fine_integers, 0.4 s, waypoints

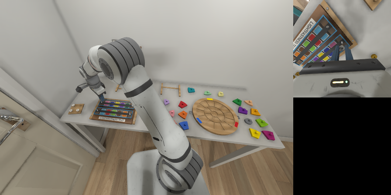R 521 364 881, 1 0 -100, 78 62 1, 17. Base. Camera 1 138 1444, 65 -10 -75, -15 -99 0
52129,36421,88095,13598,28265,120,1723,0,0,0

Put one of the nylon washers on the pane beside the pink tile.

52155,36446,87766,13601,28263,132,1144,0,0,3
